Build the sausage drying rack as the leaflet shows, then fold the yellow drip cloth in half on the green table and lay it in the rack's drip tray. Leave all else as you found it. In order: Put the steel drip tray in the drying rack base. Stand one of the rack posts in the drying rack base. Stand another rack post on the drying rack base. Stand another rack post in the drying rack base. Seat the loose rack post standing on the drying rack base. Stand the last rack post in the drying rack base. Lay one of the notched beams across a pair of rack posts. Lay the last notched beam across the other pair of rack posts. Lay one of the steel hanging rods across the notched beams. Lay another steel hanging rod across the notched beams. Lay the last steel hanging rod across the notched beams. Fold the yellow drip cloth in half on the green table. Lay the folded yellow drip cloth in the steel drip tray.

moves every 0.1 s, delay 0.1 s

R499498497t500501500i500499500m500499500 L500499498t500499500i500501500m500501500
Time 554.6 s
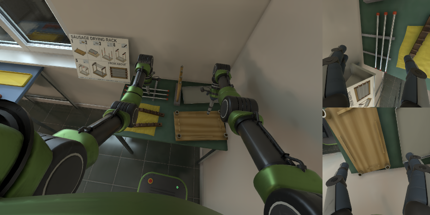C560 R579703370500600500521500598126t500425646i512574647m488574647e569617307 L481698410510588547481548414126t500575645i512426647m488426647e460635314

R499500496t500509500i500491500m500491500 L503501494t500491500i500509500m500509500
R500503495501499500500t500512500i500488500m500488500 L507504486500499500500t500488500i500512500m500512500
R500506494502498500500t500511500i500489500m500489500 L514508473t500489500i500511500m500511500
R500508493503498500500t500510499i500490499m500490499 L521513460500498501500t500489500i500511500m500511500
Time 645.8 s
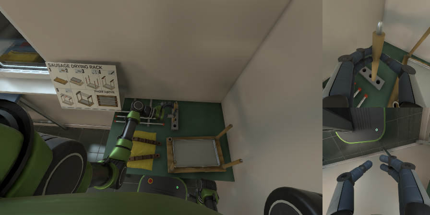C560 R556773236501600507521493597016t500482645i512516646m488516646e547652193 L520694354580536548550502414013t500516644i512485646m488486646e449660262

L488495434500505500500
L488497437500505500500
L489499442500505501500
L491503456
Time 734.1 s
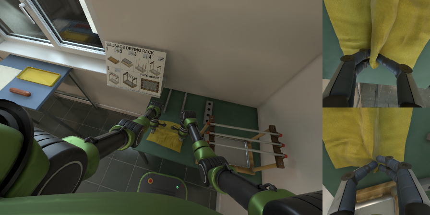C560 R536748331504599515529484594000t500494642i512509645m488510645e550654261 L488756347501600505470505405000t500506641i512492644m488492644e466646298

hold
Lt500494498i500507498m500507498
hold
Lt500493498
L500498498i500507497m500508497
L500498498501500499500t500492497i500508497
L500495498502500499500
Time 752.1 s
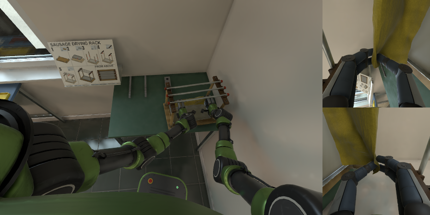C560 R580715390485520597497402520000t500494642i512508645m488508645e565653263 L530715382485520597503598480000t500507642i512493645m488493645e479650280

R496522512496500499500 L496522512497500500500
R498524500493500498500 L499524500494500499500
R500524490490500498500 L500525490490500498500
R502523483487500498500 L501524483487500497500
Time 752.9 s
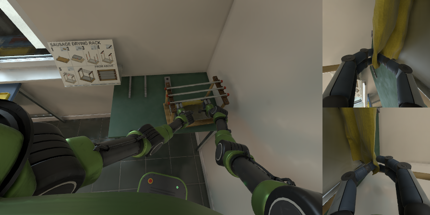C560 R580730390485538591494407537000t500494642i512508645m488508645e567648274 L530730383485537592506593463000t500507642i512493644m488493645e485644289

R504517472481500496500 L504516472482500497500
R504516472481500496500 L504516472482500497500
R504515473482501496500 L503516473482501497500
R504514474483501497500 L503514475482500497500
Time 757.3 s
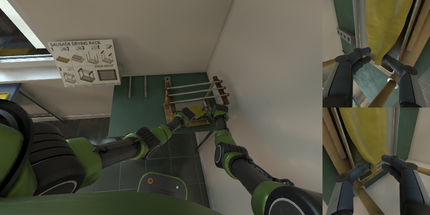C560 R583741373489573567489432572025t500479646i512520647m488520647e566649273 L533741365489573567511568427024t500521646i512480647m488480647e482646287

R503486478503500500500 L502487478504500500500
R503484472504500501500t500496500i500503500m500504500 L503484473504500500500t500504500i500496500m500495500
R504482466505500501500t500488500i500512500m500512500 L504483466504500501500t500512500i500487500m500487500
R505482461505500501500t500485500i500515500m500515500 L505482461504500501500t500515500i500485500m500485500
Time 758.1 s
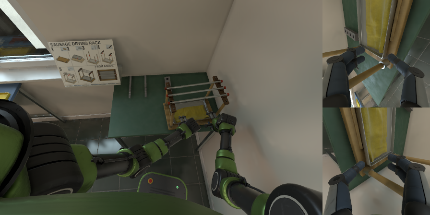C560 R586732354489568573489427567053t500464646i512535647m488535647e561658247 L536731346489568573510573433054t500536646i512465647m488466647e472655271

R505486461 L505487461504500500500
R504490471503500500500 L503490471
R502493482 L502493483
L501496490
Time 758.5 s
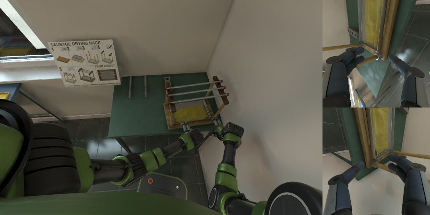C560 R588727341488565575490424564055t500464646i512535647m488535647e557660234 L538727333489565575510576436055t500536646i512465647m488465647e468657264

R500498496
R499499498
hold
hold
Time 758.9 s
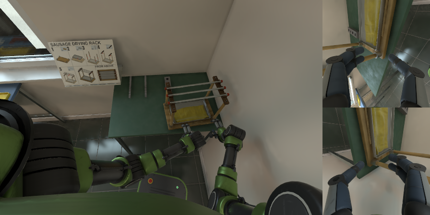C560 R588726339488564576490423564055t500464646i512535647m488535647e555660231 L538726331488565575510576436055t500536646i512465647m488465647e467657263

hold
hold
hold
hold
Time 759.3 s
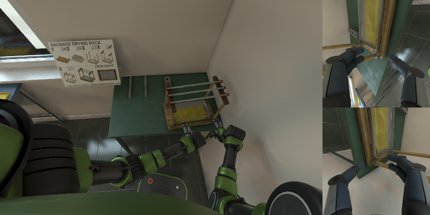C560 R588726339488564576490423564055t500464646i512535647m488535647e555660231 L538726331488565575510576436055t500536646i512465647m488465647e467657263

hold
hold
hold
hold
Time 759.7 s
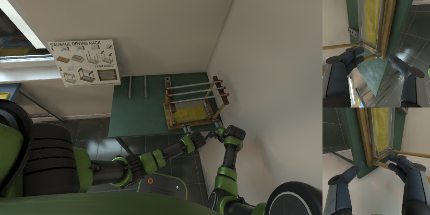C560 R588726339488564576490423564055t500464646i512535647m488535647e555660231 L538726331488565575510576436055t500536646i512465647m488465647e467657263

hold
hold
hold
hold
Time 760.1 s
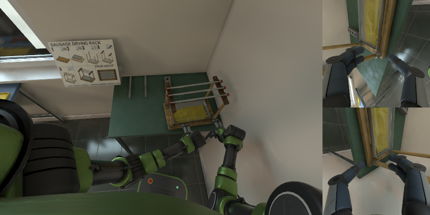C560 R588726339488564576490423564055t500464646i512535647m488535647e555660231 L538726331488565575510576436055t500536646i512465647m488465647e467657263

done
